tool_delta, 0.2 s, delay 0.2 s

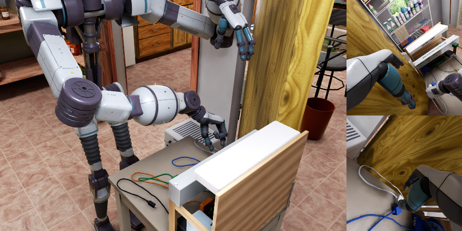R 192 797 1038, 23 91 -34, 83 0 55, 23, tips 22 28 153, 22 89 155, 9 54 93. L 218 392 1089, 0 100 0, -60 0 80, 119, tips 21 13 152, 30 -130 154, 6 -130 154. Camera 873, 0 53 85, 100 0 0

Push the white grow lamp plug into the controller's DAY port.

R503501508500499500499t500500500i500500500m500500500 L500500500
